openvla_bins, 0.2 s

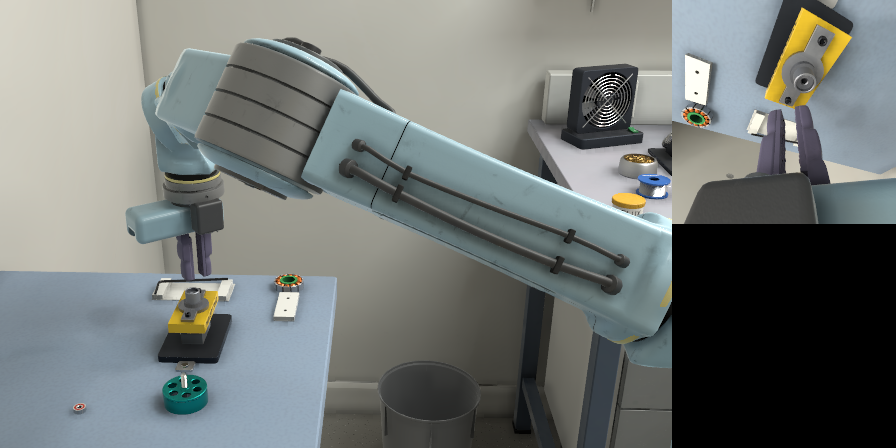R -163 50 941, 0 92 39, -83 22 -51, 10. Base. Camera 502, -1 -92 -40

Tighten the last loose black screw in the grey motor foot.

128 128 128 128 128 128 35 128 128 128
